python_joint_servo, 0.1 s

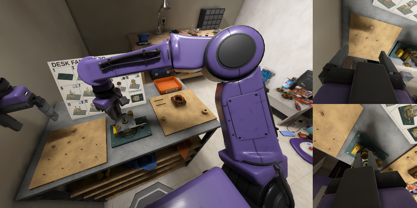R joints 140 6 56 88 -11 -89 40, 456 20 113, 0 -1 -100, 70 -71 0, 20. L joints 170 13 6 97 12 -89 34, 478 269 178, 0 0 -100, 0 -100 0, 94. Torso joints 610. Base. Head -23 46. Camera 124 -32 477, 64 -27 -72, -39 -92 0
right.servo_j([2.444, 0.097, 0.981, 1.532, -0.186, -1.556, 0.702])
right.gripper.move(0.020)
left.servo_j([2.959, 0.224, 0.110, 1.690, 0.205, -1.545, 0.591])
left.gripper.move(0.094)
torso.move(0.610)
base.move(0.000, 0.000, 0.000)
head.move(-0.401, 0.801)

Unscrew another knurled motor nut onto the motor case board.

right.servo_j([2.300, 0.171, 1.146, 1.525, -0.318, -1.680, 0.165])
right.gripper.move(0.000)
left.servo_j([2.959, 0.225, 0.109, 1.691, 0.204, -1.544, 0.590])
